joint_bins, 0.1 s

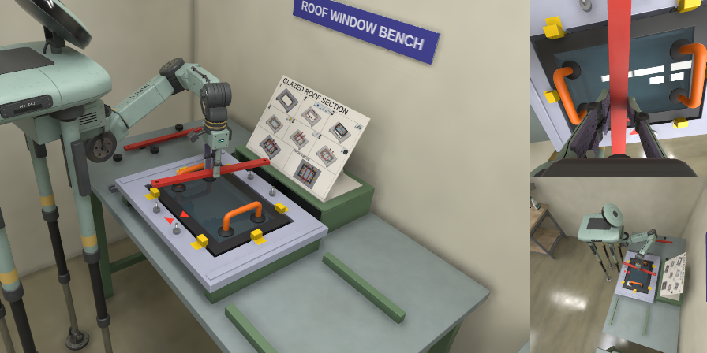R joints -4 114 70 111 -120 -99 -97, 434 -344 202, 0 1 -100, -31 -95 -1, 25. Torso joints 602. Base. Camera -386 -1246 953, 65 55 -53, 68 -73 8

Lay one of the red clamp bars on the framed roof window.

139 128 136 119 131 131 119 30 128 128 128 128
